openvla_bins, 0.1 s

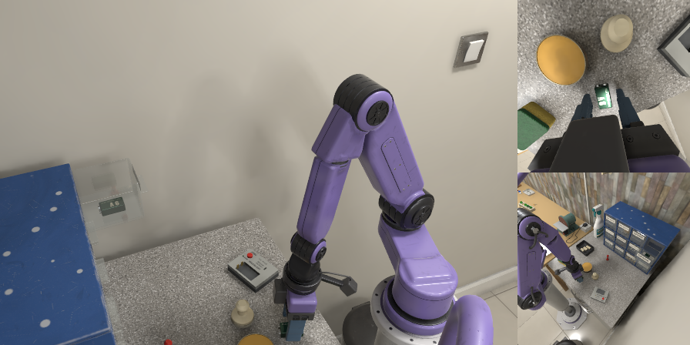R 65 296 1009, -9 79 61, -6 -61 79, 46. Camera 878, 1 -79 -61

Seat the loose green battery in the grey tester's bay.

128 128 128 128 128 128 124
